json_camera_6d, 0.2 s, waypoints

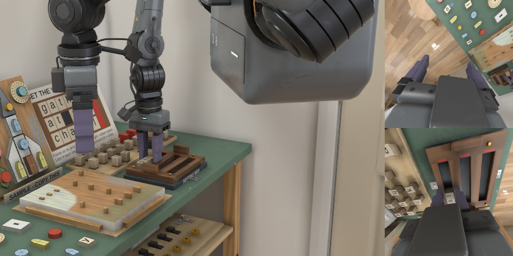R -108 71 1556, 0 95 31, 88 14 -45, 30. L -180 12 1008, 0 95 31, -19 -30 94, 94. Base. Camera 587, 0 -95 -31
{"right": {"position": [-0.108, 0.071, 1.556], "rotation": [0.472, -0.274, 0.838, 0.882, 0.142, -0.450], "gripper": 0.030}, "left": {"position": [-0.180, 0.012, 1.008], "rotation": [-0.982, 0.058, -0.178, -0.187, -0.300, 0.935], "gripper": 0.094}, "base": [0.000, 0.000, 0.000]}

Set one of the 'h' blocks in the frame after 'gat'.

{"right": {"position": [-0.109, 0.056, 1.552], "rotation": [0.472, -0.276, 0.838, 0.882, 0.143, -0.450], "gripper": 0.030}, "left": {"position": [-0.180, 0.012, 1.008], "rotation": [-0.982, 0.058, -0.178, -0.188, -0.300, 0.935], "gripper": 0.094}, "base": [0.000, 0.000, 0.000]}
